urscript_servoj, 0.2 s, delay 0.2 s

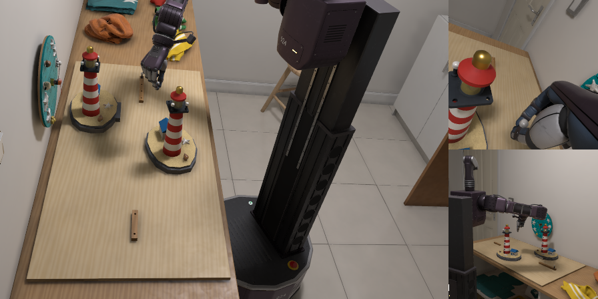R joints 72 57 -86 112 68 -47 28, 480 -122 240, -8 11 -99, 82 57 0, 0, tips 13 35 104, 13 50 105, 6 38 54, -8 35 48, -18 35 44. Torso joints 798. Base. Camera 966 977 1032, -44 -63 -64, -88 45 17
servoj([1.2552, 0.9910, -1.4990, 1.9624, 1.1863, -0.8179, 0.4811])
rq_move(255)
set_thumb([0.013, 0.035, 0.104])
set_index([0.013, 0.050, 0.105])
set_middle([0.006, 0.038, 0.054])
set_ring([-0.008, 0.035, 0.048])
set_little([-0.018, 0.035, 0.044])
set_torso([0.798])
set_base([0.000, 0.000, 0.0000])

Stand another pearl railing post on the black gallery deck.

servoj([1.2810, 0.8749, -1.5157, 1.9979, 1.0799, -0.8719, 0.6480])
set_thumb([0.014, 0.042, 0.102])
set_index([0.014, 0.044, 0.103])
set_ring([-0.008, 0.035, 0.049])
